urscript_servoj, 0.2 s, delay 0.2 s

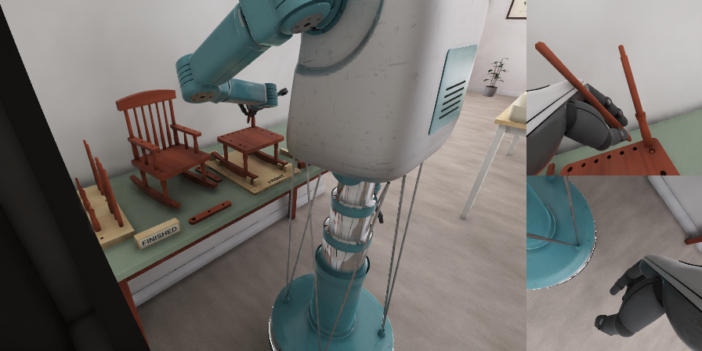R joints -9 27 -46 54 23 -31 25, 36 -299 542, -66 -6 -75, 74 7 -67, 24, tips 15 19 124, 16 74 126, 6 43 74. L joints 63 14 -102 93 -12 -68 126, 511 -55 936, 42 -41 -81, -91 -15 -40, 4, tips 15 -37 124, 25 -53 126, 6 -58 125. Torso joints 394. Base. Camera -310 647 1260, 63 -60 -49, -69 -73 0
servoj([-0.1614, 0.4663, -0.7968, 0.9389, 0.4059, -0.5376, 0.4359]) # right
rq_move(190) # right
set_thumb([0.015, 0.019, 0.124]) # right
set_index([0.016, 0.074, 0.126]) # right
set_middle([0.006, 0.043, 0.074]) # right
servoj([1.0926, 0.2408, -1.7721, 1.6262, -0.2175, -1.1818, 2.2014]) # left
rq_move(245) # left
set_thumb([0.015, -0.037, 0.124]) # left
set_index([0.025, -0.053, 0.126]) # left
set_middle([0.006, -0.058, 0.125]) # left
set_torso([0.394])
set_base([0.000, 0.000, 0.0000])

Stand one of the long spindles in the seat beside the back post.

set_thumb([0.015, 0.019, 0.125]) # right
set_middle([0.006, 0.043, 0.075]) # right
servoj([1.1689, 0.1291, -1.7067, 1.5078, 0.0999, -1.2678, 2.0508]) # left
rq_move(255) # left
set_thumb([0.016, -0.045, 0.122]) # left
set_index([0.023, -0.048, 0.124]) # left
set_middle([0.006, -0.055, 0.124]) # left
set_base([0.000, 0.000, 0.0001])
